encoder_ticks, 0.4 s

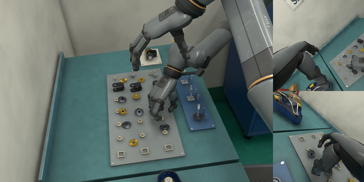R joints 11 33 -45 109 30 -46 14, 490 -21 43, -1 22 -98, 76 63 13, 26, tips 18 17 108, 27 75 109, 6 44 75, -13 40 66. L joints 53 54 -40 137 49 -104 75, 497 92 369, 0 0 -100, -100 0 0, 96, tips 17 13 122, 29 -106 123, 6 -107 125, -18 -107 121. Torso joints 743. Camera 516 642 753, 7 -75 -66, -100 -1 -8
2172,2419,1533,3286,2390,1525,2209,26,18,17,108,27,75,109,6,44,75,-13,40,66,2650,2663,1589,3603,2605,866,2896,96,17,13,122,29,-106,123,6,-107,125,-18,-107,121,743

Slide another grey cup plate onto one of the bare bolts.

2169,2366,1557,3239,2337,1523,2274,26,18,17,108,27,75,109,6,44,75,-13,40,66,2650,2662,1589,3604,2605,866,2897,96,17,13,122,29,-106,123,6,-107,125,-18,-107,121,743
